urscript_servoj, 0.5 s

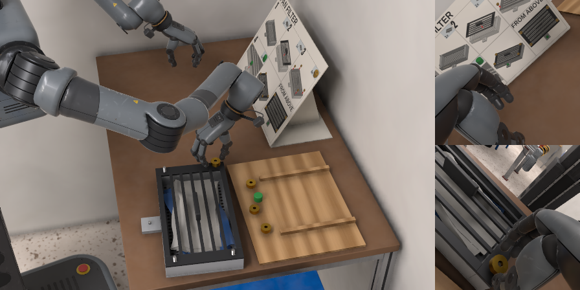R joints 55 45 -64 79 99 -104 -131, 507 -214 71, 1 1 -100, -100 9 -1, 34, tips 17 21 124, 26 71 125, 6 72 125, -13 40 66. L joints 66 68 -88 118 40 -47 67, 573 131 154, -1 2 -100, -95 32 2, 46, tips 17 -16 124, 26 -78 125, 6 -78 125, -15 -78 121. Torso joints 759. Base. Camera -53 -1447 1307, 32 68 -66, 90 -43 -1
servoj([0.9622, 0.7918, -1.1221, 1.3872, 1.7226, -1.8102, -2.2940]) # right
rq_move(166) # right
set_thumb([0.017, 0.021, 0.124]) # right
set_index([0.026, 0.071, 0.125]) # right
set_middle([0.006, 0.072, 0.125]) # right
set_ring([-0.013, 0.040, 0.066]) # right
servoj([1.1601, 1.1943, -1.5347, 2.0553, 0.6912, -0.8205, 1.1756]) # left
rq_move(134) # left
set_thumb([0.017, -0.016, 0.124]) # left
set_index([0.026, -0.078, 0.125]) # left
set_middle([0.006, -0.078, 0.125]) # left
set_ring([-0.015, -0.078, 0.121]) # left
set_torso([0.759])
set_base([0.000, 0.000, 0.0000])

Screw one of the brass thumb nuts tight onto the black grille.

servoj([0.9735, 0.7800, -1.1362, 1.3791, 1.7125, -1.8317, -2.3148]) # right
set_thumb([0.017, 0.021, 0.123]) # right
set_ring([-0.013, 0.040, 0.067]) # right
servoj([1.1604, 1.1958, -1.5345, 2.0559, 0.6927, -0.8190, 1.1746]) # left
rq_move(133) # left
set_thumb([0.017, -0.015, 0.124]) # left
set_middle([0.006, -0.079, 0.124]) # left
set_ring([-0.015, -0.079, 0.121]) # left
set_base([0.000, 0.000, 0.0001])
